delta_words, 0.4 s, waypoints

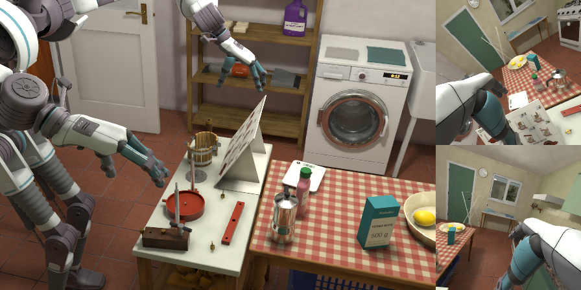R -158 542 739, 42 90 15, 83 -31 -46, 119, tips 21 -14 152, 30 130 154, 6 130 155. L 93 662 1429, 0 100 0, -99 0 13, 119, tips 22 14 152, 30 -130 154, 6 -130 154. Base. Camera 1061, 1 54 84, 100 -2 0

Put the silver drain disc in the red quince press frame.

R right 25 down 118 away 52 tipnear 3 ccw 11 tipleft 14i500500500m500500500 L right 0 tipaway 0 B500500500
